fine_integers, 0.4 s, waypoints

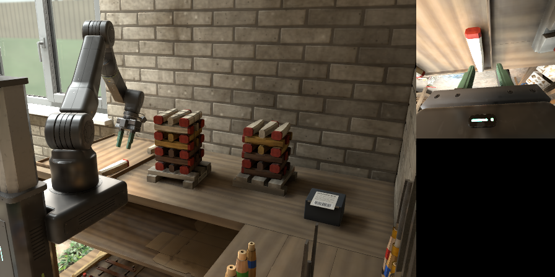R 489 173 124, -44 -1 -90, 0 -100 1, 47. Base. Camera -689 -893 625, 84 45 -29, 48 -88 1
48943,17320,12357,30552,37,-7045,4719,0,0,0

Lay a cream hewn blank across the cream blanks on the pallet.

47425,19760,6492,30424,-97,-7714,4719,6,11,2
